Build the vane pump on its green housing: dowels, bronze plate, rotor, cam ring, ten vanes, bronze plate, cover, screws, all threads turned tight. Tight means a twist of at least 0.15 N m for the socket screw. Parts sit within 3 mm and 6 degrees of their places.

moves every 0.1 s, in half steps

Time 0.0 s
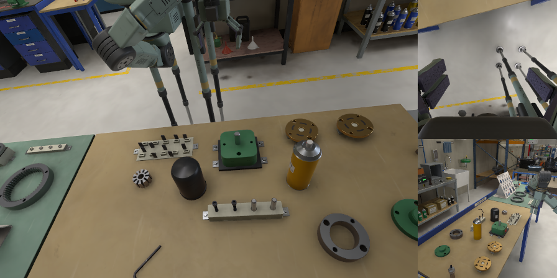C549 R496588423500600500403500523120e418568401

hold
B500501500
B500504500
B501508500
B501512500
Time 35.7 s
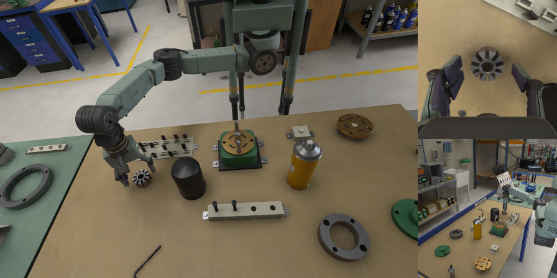C549 R421642337500600500593500536080e448597422

R500524500500498500461
hold
R500504500
R500500500
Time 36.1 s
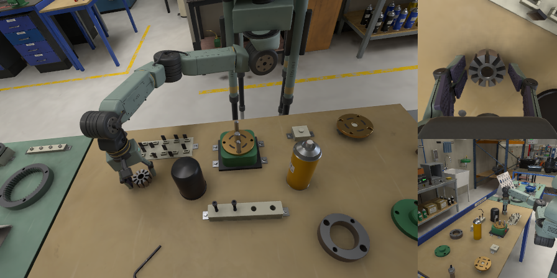C549 R421645337500600500593500537065e448598422

hold
hold
hold
hold
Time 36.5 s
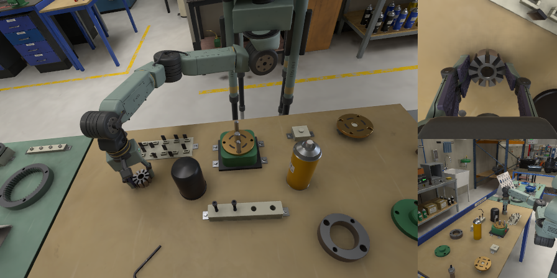C549 R421645337500600500593500537055e448598422

R500498500
R500486500
R500470500
R507444501
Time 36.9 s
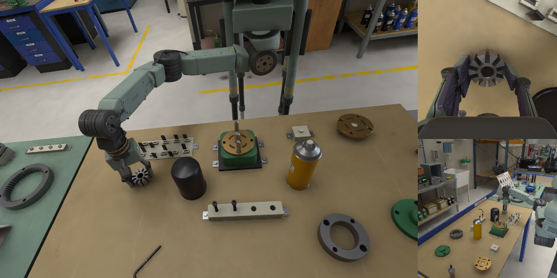C549 R421643337500600500593500537055e448597422

R514424503500502500500
R529406507
R547400512500502500500
R569402518500502500500
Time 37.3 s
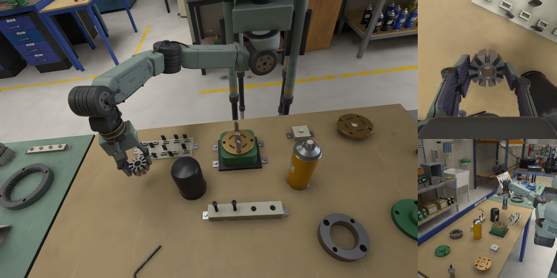C549 R427625338500600500593500536055e450588422

R586412521500504500500
R600424524
R607438525
R617450527502502499500
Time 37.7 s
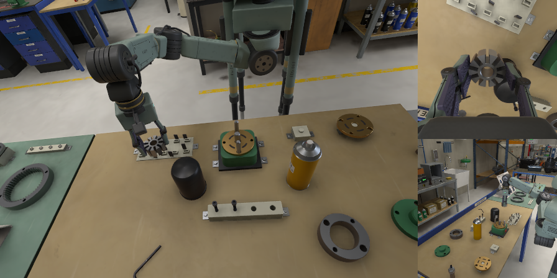C549 R446610343499600500594501534055e452579428

R621462528502504499500
R619474528
R625482530499502498500
R624494529
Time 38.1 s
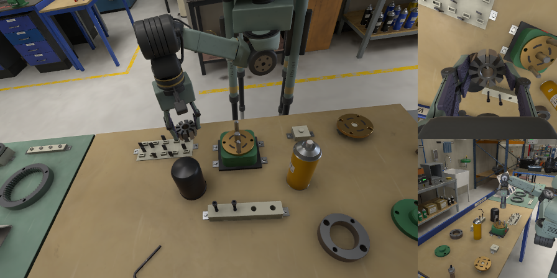C549 R471604349499600500595501532055e454574432

R627506530501504497500
R617522527
R604534524501502497500
R583544520499502498500
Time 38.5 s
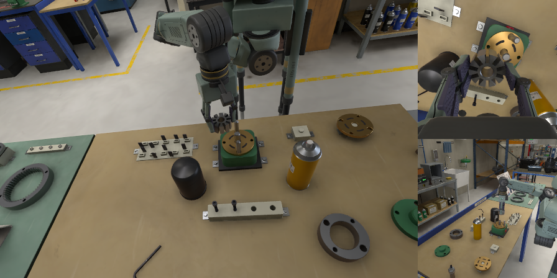C549 R495608354499600500595501530055e456571431

R556546513
R531542506
R514532503
R503514501
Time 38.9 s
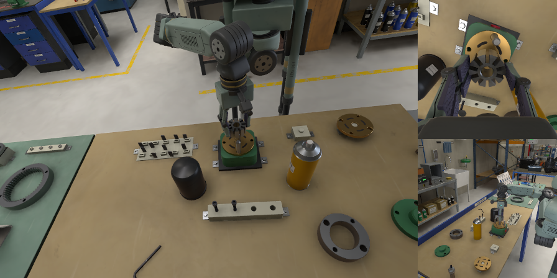C549 R503616356499600500596501530055e455572431

hold
R500498500
hold
hold
R500502500
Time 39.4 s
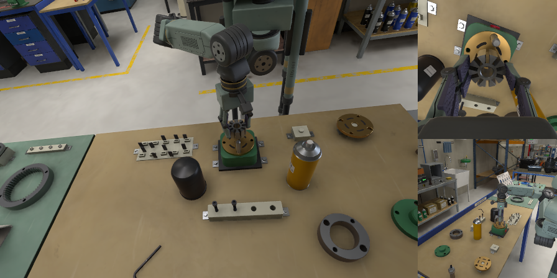C549 R503617356500600500596500530055e455573431

R500506500
R500510500
R500510500
R500510500
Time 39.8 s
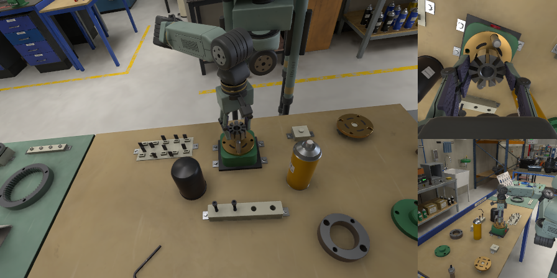C549 R503619356500600500596500530055e455574431

R500510500
R500510500
R500510500
R500510500
